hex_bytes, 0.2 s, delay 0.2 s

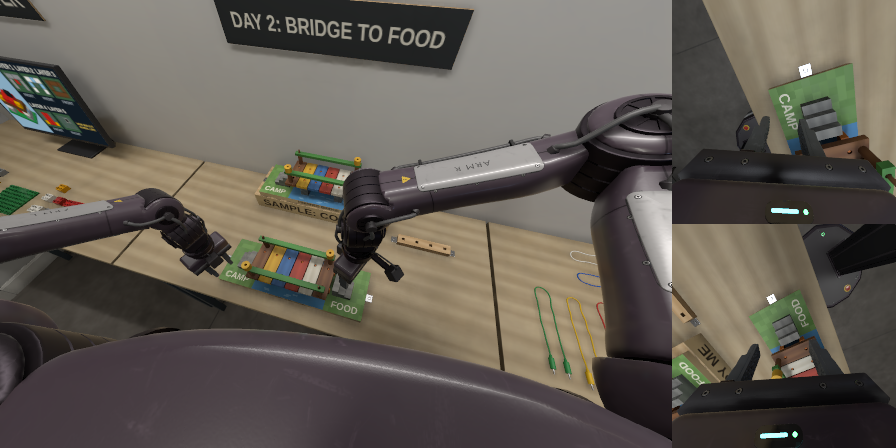R 46 541 215, 0 100 1, -62 0 -79, 70. L -349 644 273, 0 100 1, 62 -1 78, 40. Base. Head 8 56. Camera 747, 0 83 56, 100 0 0

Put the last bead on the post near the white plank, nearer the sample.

7FD7FF8068008008005C3800800800800800800A26800800800800800
